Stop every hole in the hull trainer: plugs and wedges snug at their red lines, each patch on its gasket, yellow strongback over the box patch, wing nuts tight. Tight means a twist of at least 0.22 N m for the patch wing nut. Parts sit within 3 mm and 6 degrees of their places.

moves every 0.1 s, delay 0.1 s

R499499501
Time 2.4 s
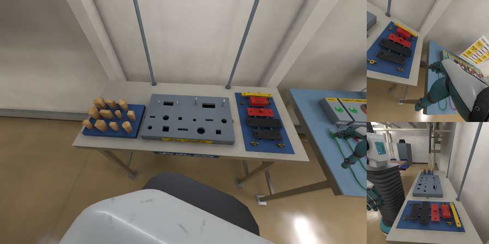C556 R634613300500600500537500593096t515488623i521606624m504606625r487607622l472604602e619571196 E522555

R499496501e500498500
R499489501e499497501
R498483502e498494501
R498483501e498492501
R498490501e498495500
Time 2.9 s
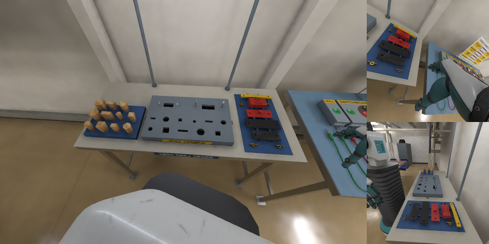C556 R634613300500600500537500593096t515488623i521606624m504606625r487607622l472604602e618573197 E522555

R499496501
hold
hold
hold
hold
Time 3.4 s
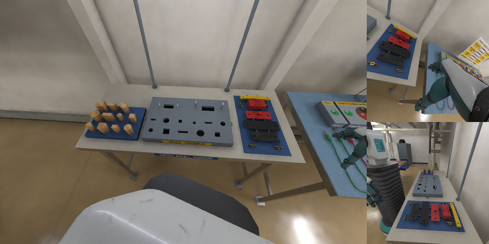C556 R634614300500600500537500593096t515488623i521606624m504606625r487607622l472604602e618574197 E522555

hold
Rr500498500
Ri501500500m501500500r500475500l501490505
Ri502500500m502500500r501445484l504460505
Ri502500500r502442458l507438483
Rr502465448l506450456
Rr501489468l503479457
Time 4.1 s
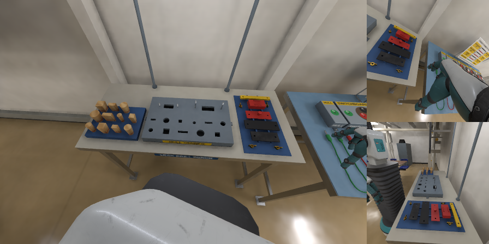C556 R634614300500600500537500593096t515488623i523605624m506606625r489544591l478548596e618574197 E522555

Rl500499478
Rr501500498l500501495
R500499502t500506501i500491501m500493500r500501495l500500496
R502501506500501499500t500512501i500485501m500488500
R502505512t500513501i500487500m500488500
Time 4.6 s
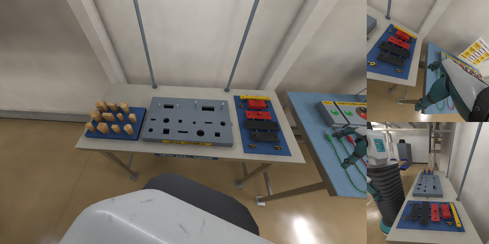C556 R634613300500600500537500593094t515492624i523599625m506602625r490540567l479539561e617580199 E522555

R501507515500501500500t500512500i501496500m500488500
R501507516t500506500i501496500m500495500
R502508517499502500500t500501500i500499500m501500500
R504512524500505500500t500508500i500494500m500497500r500500499l501501499
R506517532500506499500t500503500i500499500m500499500r501500500l501500500
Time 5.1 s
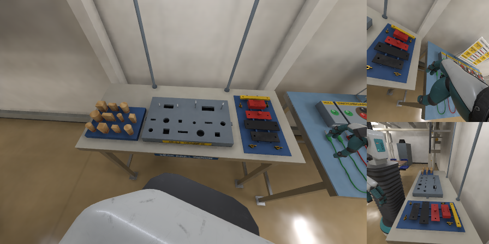C556 R636618308499600500540500592070t515504624i524589625m506591625r490540566l478539560e605606219 E522555

R508520538500508499500t500509500i500496500m500495500r500500499l500500499
R510525547499510499500t500497500i500501500m500499500r500500501l500500501
R512529553500512499500
R511530555500512499500
R511527549500510498500
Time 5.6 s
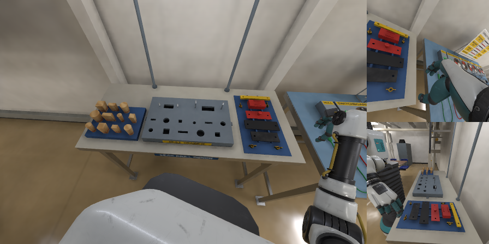C556 R641631331499600500554501584065t515507624i524587625m506587625r490540566l479539560e586614253 E522555

R508520538500506498500
R506513526
R503506512501502499500
R502501502
hold
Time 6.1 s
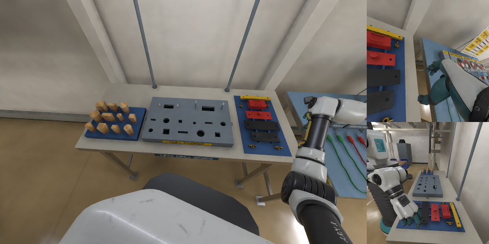C556 R645639345499600499561501579066t515506624i524587625m506587625r490540566l479539560e582609265 E522555

hold
hold
hold
hold
R498496499
hold
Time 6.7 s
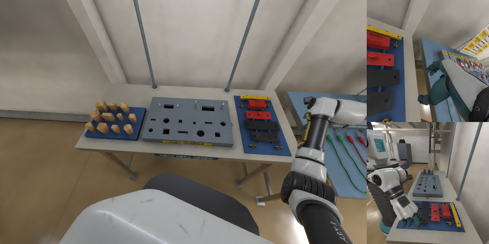C556 R645639346500600500561500579066t515506624i524587625m506587625r490540566l479539560e582609265 E522555

hold
R498498499
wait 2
B500501501
B499505503
B497511506
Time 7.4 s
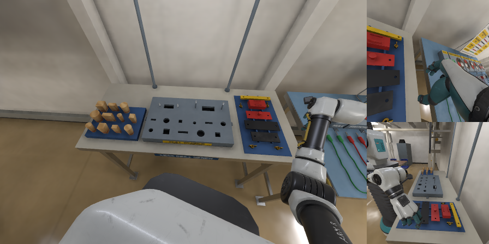C556 R644639346500600500561500579066t515506624i524587625m506587625r490540566l479539560e581609265 E522555

B496517509
B495522513
B494528516
B493533518
B491538521
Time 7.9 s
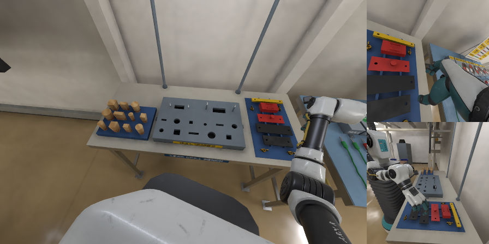C556 R644639346500600500561500579066t515506624i524587625m506587625r490540566l479539560e581609265 E522555

B490541524
B489546527
B488550528
B487552530
B487556532
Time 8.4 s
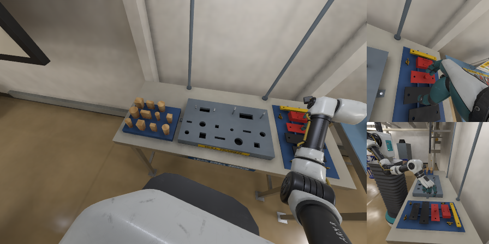C556 R644639345500600500561500579066t515506624i524587625m506587625r490540566l479539560e582609264 E522555

B486559534
B485560534
B485561535
B485561535
B484563536
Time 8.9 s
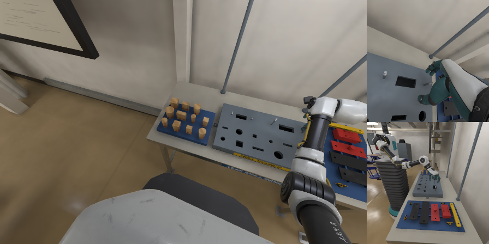C556 R644639345500600500561500579066t515506624i524587625m506587625r490540566l479539560e582609264 E522555

B485562536
B485561535
B485561535
B486558533
B486556532
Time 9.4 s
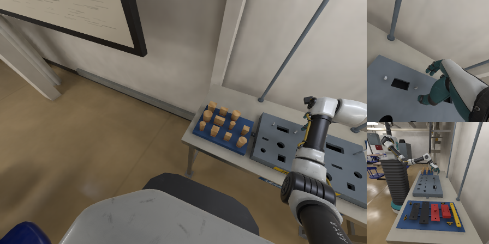C556 R645639345500600500561500579066t515506624i524587625m506587625r490540566l479539560e583609264 E522555

B487553530
B488550529
B489547527
B490543524
B491537521
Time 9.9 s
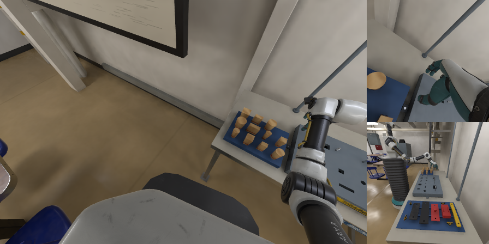C556 R645639345500600500561500579066t515506624i524587625m506587625r490540566l479539560e583609264 E522555

B492532519
B494528516
B495523513
B496517510
R499498500 B497511507
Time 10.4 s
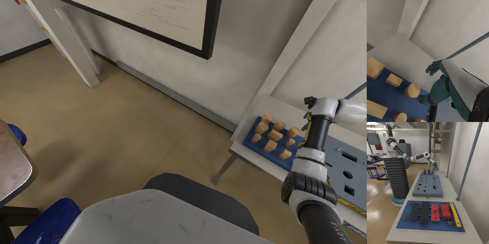C556 R645639345500600500561500579066t515506624i524587625m506587625r490540566l479539560e584609264 E522555

B499506503
hold
hold
hold
hold
